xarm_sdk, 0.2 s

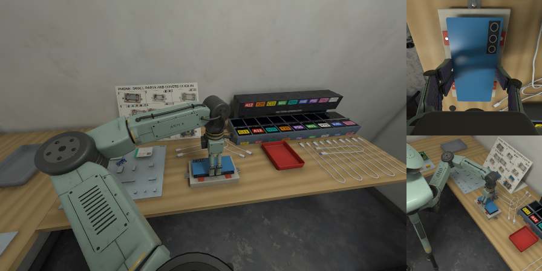R 624 -104 65, -1 0 -100, 100 0 -1, 79. Base. Camera 242 -12 518, 78 -11 -62, -14 -99 0
arm.set_servo_cartesian([624.4, -104.0, 64.6, -179.7, 0.1, 89.9])
arm.set_gripper_position(558)
base.move(0.0, 0.0, 0.0)

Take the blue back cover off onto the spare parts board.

arm.set_servo_cartesian([624.3, -104.0, 69.3, -179.8, 0.1, 89.9])
arm.set_gripper_position(499)
